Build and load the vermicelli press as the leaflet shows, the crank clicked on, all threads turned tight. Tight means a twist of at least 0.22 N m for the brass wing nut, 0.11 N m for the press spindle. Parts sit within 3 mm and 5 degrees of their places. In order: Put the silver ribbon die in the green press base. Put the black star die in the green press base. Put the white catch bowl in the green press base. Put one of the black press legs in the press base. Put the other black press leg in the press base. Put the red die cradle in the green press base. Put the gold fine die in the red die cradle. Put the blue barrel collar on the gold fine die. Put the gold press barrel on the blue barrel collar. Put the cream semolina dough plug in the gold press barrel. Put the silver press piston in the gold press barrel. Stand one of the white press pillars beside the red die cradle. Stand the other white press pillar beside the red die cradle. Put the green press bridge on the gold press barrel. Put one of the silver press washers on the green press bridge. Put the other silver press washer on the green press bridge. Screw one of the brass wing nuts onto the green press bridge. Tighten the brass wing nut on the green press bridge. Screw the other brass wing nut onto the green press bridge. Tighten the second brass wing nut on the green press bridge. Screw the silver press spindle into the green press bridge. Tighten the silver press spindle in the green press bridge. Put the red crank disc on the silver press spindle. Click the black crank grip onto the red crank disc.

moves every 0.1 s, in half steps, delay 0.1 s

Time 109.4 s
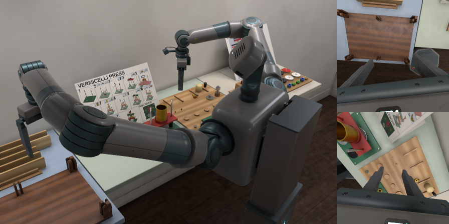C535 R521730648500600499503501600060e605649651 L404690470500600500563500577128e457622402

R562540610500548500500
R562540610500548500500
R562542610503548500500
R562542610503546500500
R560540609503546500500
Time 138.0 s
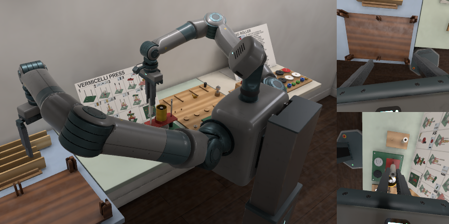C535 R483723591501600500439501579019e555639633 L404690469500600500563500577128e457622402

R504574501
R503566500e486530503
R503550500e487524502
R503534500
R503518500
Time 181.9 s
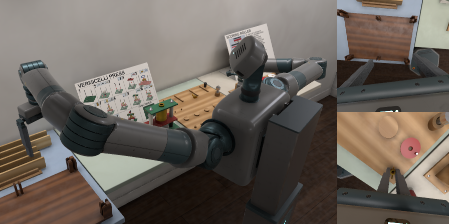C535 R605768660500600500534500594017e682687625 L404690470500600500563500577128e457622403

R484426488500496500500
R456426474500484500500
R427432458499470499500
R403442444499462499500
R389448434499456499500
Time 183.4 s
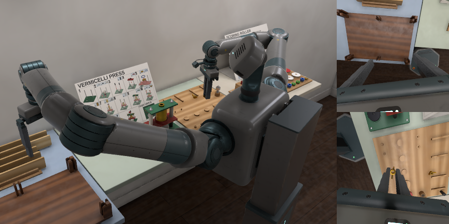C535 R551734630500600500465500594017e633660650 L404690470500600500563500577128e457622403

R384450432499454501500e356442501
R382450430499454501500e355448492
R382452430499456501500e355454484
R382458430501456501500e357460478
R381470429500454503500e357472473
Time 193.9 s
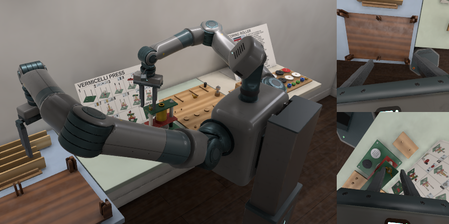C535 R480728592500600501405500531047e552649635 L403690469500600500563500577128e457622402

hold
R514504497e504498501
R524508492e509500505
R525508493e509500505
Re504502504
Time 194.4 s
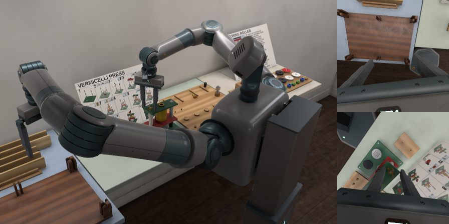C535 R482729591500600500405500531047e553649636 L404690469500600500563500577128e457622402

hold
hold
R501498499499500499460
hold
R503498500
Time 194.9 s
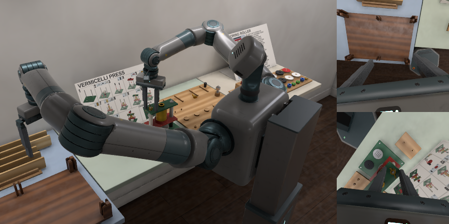C535 R483730591500600500405500532027e554649636 L404690469500600500563500577128e457622402

hold
R503498500500502500500
R503498500500520500500
R503498500500542500500
R503498500501562501500
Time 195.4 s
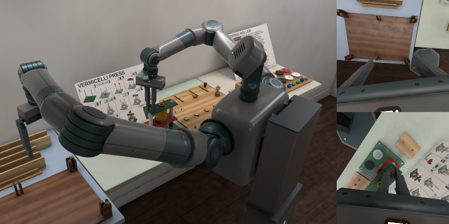C535 R483730591500600500407500536016e554649636 L404690469500600500563500577128e457622402

R503498500501572501500
R503498500501574501500e498484493
R503498500500576500500
R503498500500576500500
R503498500500578500500
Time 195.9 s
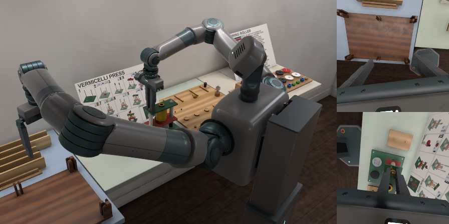C535 R483730591500600500436500577016e554646635 L404690469500600500563500577128e457622402

R503498500500578500500
R503498500500574500500e500480492
R503498500500554500500
hold
hold
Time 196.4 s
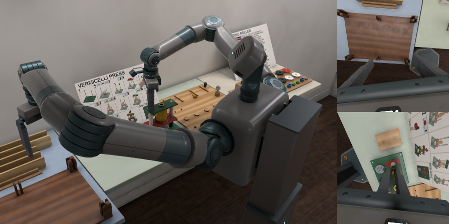C535 R483730591500600500478500597017e554643634 L404690469500600500563500577128e457622402

hold
hold
R503498500500504500530
hold
hold
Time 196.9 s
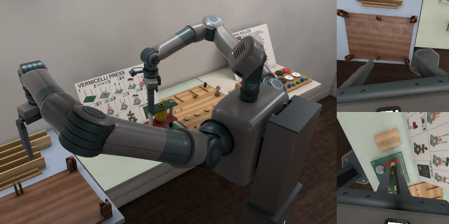C535 R483730591500600500480500598034e554642634 L404690469500600500563500577128e457622402

hold
hold
hold
R503482500
R506464503
R510440512501502501500
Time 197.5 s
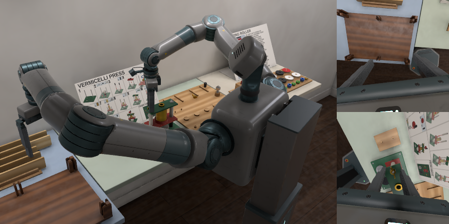C535 R483729590500600500482500598047e554642634 L404690469500600500563500577128e457622402

R521430527501506501500
R539446558500516500500
R559474586500524500500
R571498606500530500500
R576508615500532500489e598514546
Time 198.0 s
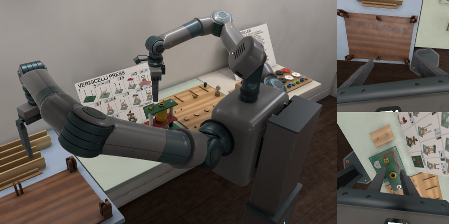C535 R489719600500600500491500600047e563637637 L404690469500600500563500577128e457622402

R578512617500534500500e595516541
R576516615500534500500e597518537
R576526613500534500500
R576538610501532499500
R574550608501530499500
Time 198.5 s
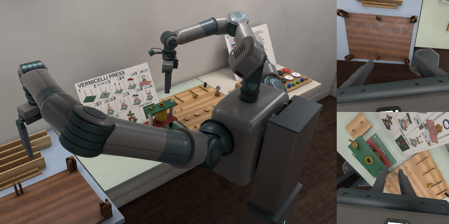C535 R504722624499600500515500599036e584641646 L404690469500600500563500577128e457623402

R573558607501530499500
R571560606500530500500e572544522
R570560604500530500500e567542518
R570560604500530500500e563540514
R570562604500530500500
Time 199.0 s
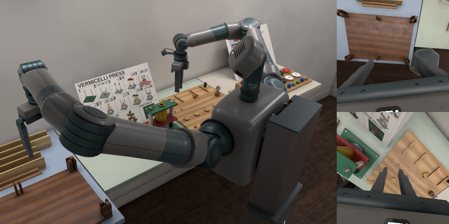C535 R519734646500600499535501594036e601650651 L404690470500600500563500577128e457622402

R569562606503530500500
R570562604503530500500
R570562604503530500500
R568560603500530500500e540534504
R567558599500528500500
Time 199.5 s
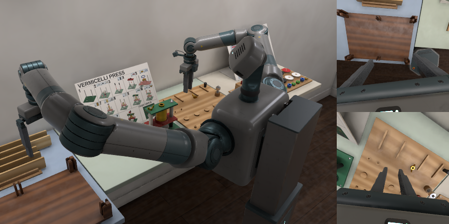C535 R532747668500600500554500584036e613659653 L404690470500600500563500577128e457622402

R561552591501526501500
R550542573503520500500
R538530553503516500500
R523516532
hold
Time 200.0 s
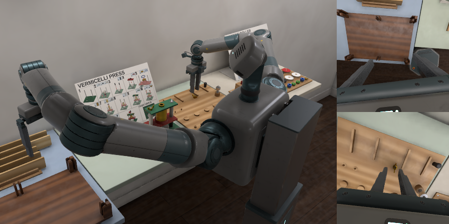C535 R543757684500600499567500574036e619665654 L404690470500600500563500577128e457622402

hold
hold
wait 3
R499498499
hold
hold
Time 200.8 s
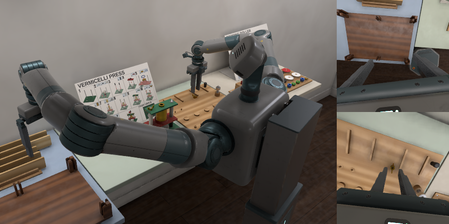C535 R544758685500600500568500574036e620666654 L404690470500600500563500577128e457622402

R500498497
hold
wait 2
R501510499500502500488
R504522498
R504532498
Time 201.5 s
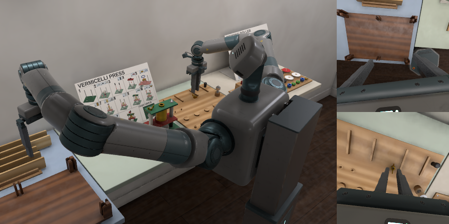C535 R543758685500600500568500573024e619666654 L404690470500600500563500577128e457622402

R504534498
R501532499
R501526499
R501522499
R501520499
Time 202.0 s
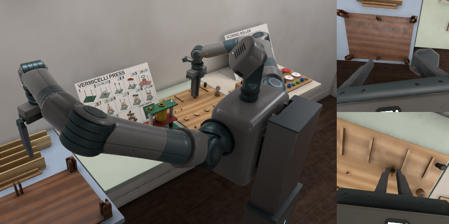C535 R544765685500600500568500573024e618668654 L404690470500600500563500577128e457622402

R501516499
R501512499
hold
R501502499
hold
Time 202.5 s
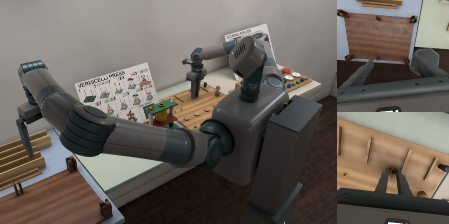C535 R543768685500600500568500573024e617670654 L404690470500600500563500577128e457622402

R501498499500500500484
hold
hold
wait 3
R501482499
R500464497
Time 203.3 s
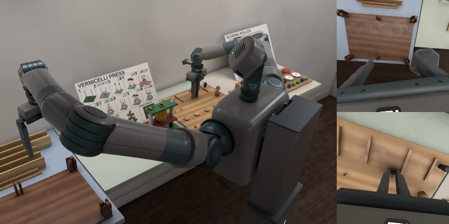C535 R543768685500600500568500573017e617670654 L404690470500600500563500577128e457622402

R498440493e503472497
R495426485500496500500
R486422465500476500500
R473428440500452500500
R462434414500430500500
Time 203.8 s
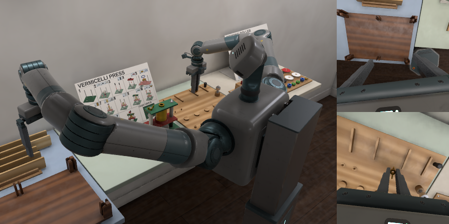C535 R542756681500600500563500577017e619665654 L404690470500600500563500577128e457622402

R454438399499420499500
R451438390499416499500e470466497
R448438388499414499500e460462496
R450438386499414499500e457464496
R450440386497414500500e450464495
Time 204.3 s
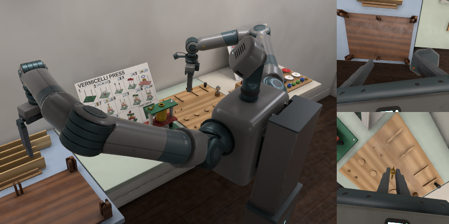C535 R532744661500600501511499599017e616659653 L404690470500600500563500577128e457622402

R450440386497414500500
R450440386497412500500
R450438386500412500500
R451438388500414500500e433462487
R450438386499414501500e426460484
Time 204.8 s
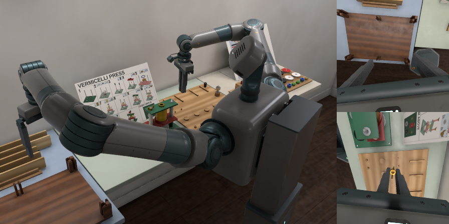C535 R521731638500600501451500587017e606651652 L404690470500600500563500577128e457622402

R451442388497414500500e423462481
R453454395499418499500e420472481
R456470403500426500500e423480481
R464488421499440501500e436490485
R475498442499454501500
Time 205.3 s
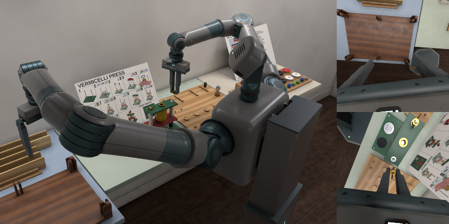C535 R511722616500600501411500546017e590644648 L404690469500600500563500577128e457622402

R487502464499472501500
hold
hold
R503498500
hold
hold
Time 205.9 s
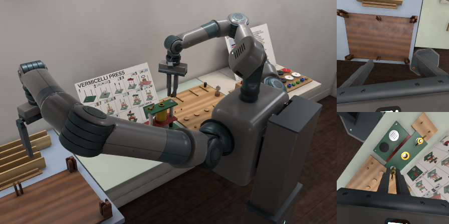C535 R508722610500600500405500531017e584643647 L404690469500600500563500577128e457622402

hold
hold
R504500501
hold
R504500501
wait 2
R503506500
R503512500
R503518500
R503518500
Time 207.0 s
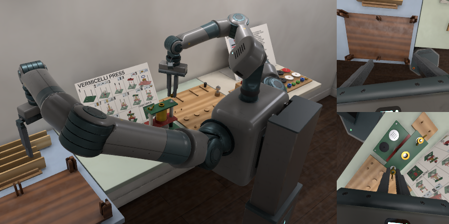C535 R508723610500600500405500531017e584644647 L404690469500600500563500577128e457622402

R503518500
R503518500
R503518500
R503516500
R503510500
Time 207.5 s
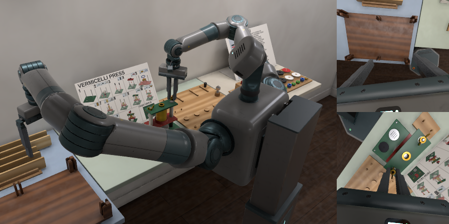C535 R508727610500600500405500531017e584646647 L404690469500600500563500577128e457622402

hold
hold
R503502500500546500500
R503502500500592500500e495484493
R503502500500628500500
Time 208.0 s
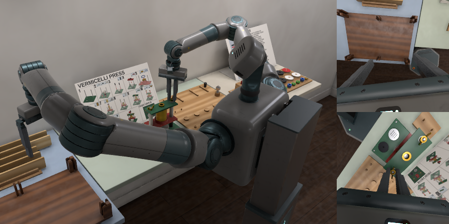C535 R508728610500600500407500536017e584647648 L404690469500600500563500577128e457622402

R503502500500642500500
R503502500500646500500e495474490
R501502501500640500530
R501502501500600500500
R501500501500556500500
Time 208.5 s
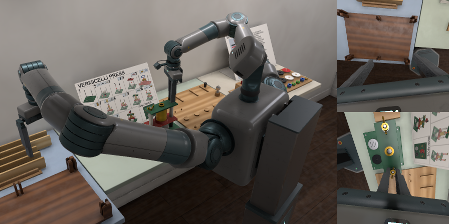C535 R508728610500600500474500597019e583642646 L404690469500600500563500577128e457622403

R503498500
R507496498
R523492486
R540486471
R545486460500494500500
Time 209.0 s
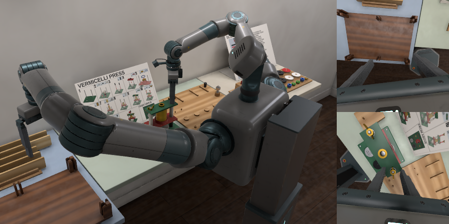C535 R509729610500600500499500600047e584640645 L404690469500600500563500577128e457622402

R539490454500490500500e507486495
R513496453500486500500e484488491
R488500454500484500500e461490486
R463500463499482499500
R447498478499482499500
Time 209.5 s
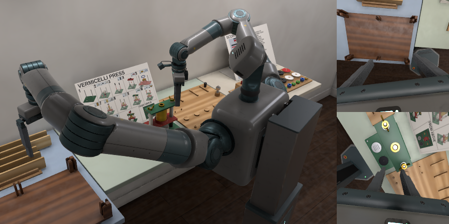C535 R514727602500600501492499600048e584638644 L404690470500600500563500577128e457622402

R439498501499482501500
R451500521499482501500
R478500539499482501500
R502500551500482503500
R535500548500482503500
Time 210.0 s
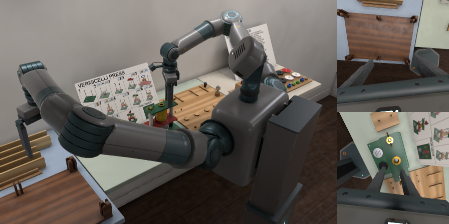C535 R504727601501600500480500598047e576639642 L403690469500600500563500577128e457622402

R556500540501482501500
R570500521500482500500e559506516
R569500501500482500500
R551498476500482500500
R529500459500482500500
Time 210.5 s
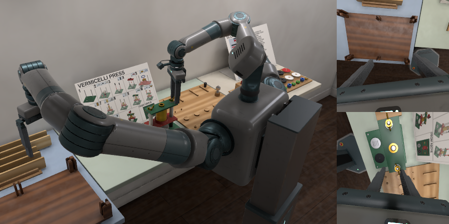C535 R513727608500600500467500595047e587641646 L404690470500600500563500577128e457622402

R501500452501484499500
R475500453499484499500
R455498467499482499500
R441498481499482501500
R448500507499482501500
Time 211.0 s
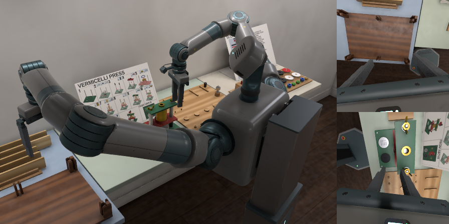C535 R513727600500600500456500590047e583640645 L404690469500600500563500577128e457622403

R466500528499482501500e484508499
R491498549499482501500
R518500557501482501500
R543500553501482501500
R564500542503484500500
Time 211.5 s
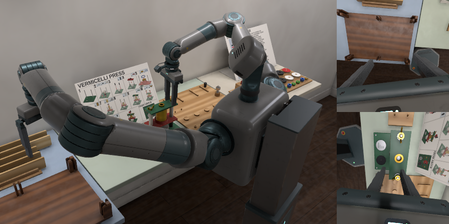C535 R507727605500600499445501583047e580642645 L403690469500600500563500577128e457622402

R567498518500484500500
R558498493500484500500
R535500467500482500500
R513500453501482499500
R486500447500482500500e451490485
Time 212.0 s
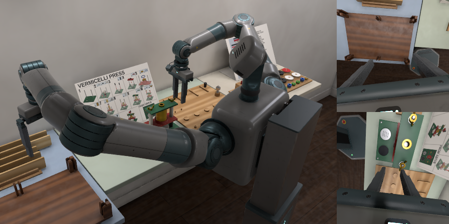C535 R518728608500600500436500576048e591644648 L404690470500600500563500577128e457622402

R467498451499482499500e438488482
R452498470500482500500
R449498491500482500500
R460500520499482501500
R475500545499482501500
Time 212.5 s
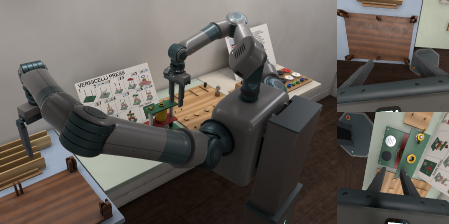C535 R512728600501600500426500568047e582642645 L404690469500600500563500577128e457622403

R506500559499484501500
R528500564501484501500
R549500553501484501500
R560500536501482501500
R554500506500482500500e546502509
